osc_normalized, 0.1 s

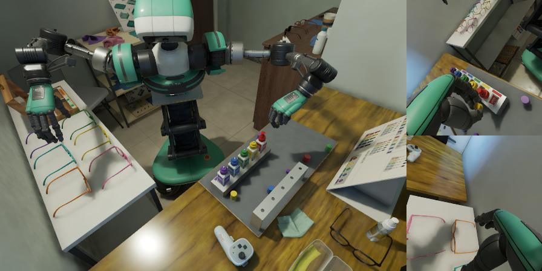R 443 -398 277, 0 0 -100, 100 0 0, 96, tips 15 -12 123, 21 106 124, 4 106 125, -13 107 122, -28 104 102. L 520 341 182, 0 1 -100, -9 100 1, 7, tips 16 -35 124, 23 -59 125, 6 -55 125, -10 -40 59, -21 -40 53. Base. Camera 1035 -27 706, -70 11 -70, 21 98 -5

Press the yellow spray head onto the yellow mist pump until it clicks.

[0.000, 0.000, 0.000, 0.000, 0.000, 0.000, -1.00, 0.000, 0.000, 0.000, 0.000, 0.000, 0.000, 0.000, 0.000, 0.000, 0.000, 0.000, 0.000, 0.000, 0.000, 0.000, 0.040, -0.145, -0.013, -0.002, -0.003, -0.029, 1.00, 0.000, 0.000, 0.000, 0.000, 0.000, 0.000, 0.000, 0.000, 0.000, 0.000, 0.000, 0.000, 0.000, 0.000, 0.000, 0.000, 0.000, 0.000]
